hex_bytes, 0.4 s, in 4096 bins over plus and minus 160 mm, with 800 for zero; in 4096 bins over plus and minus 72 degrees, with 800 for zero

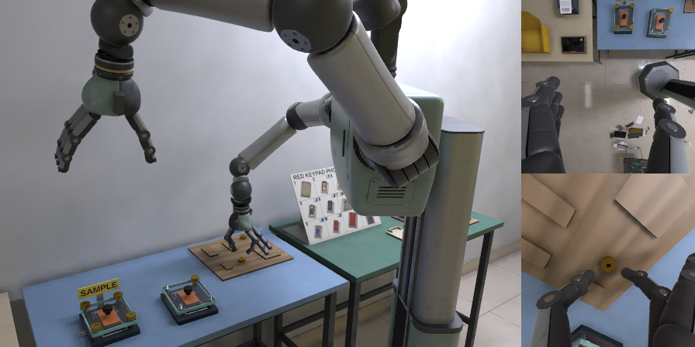R -61 747 1492, 0 100 1, 97 0 -26, 37, tips 0 -28 144, 23 103 129, 0 26 146, -23 102 129. L -264 201 753, -20 97 16, 86 9 50, 126, tips 0 76 145, 23 -74 147, 0 -74 147, -23 -74 147. Base. Camera 1588, 0 29 96, 100 -1 0

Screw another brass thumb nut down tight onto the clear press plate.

8058068137FA7FC7FDB4F8008008008008008008008008008008008007FA8007FD800800800000800800800800800800800800800800800800800800800
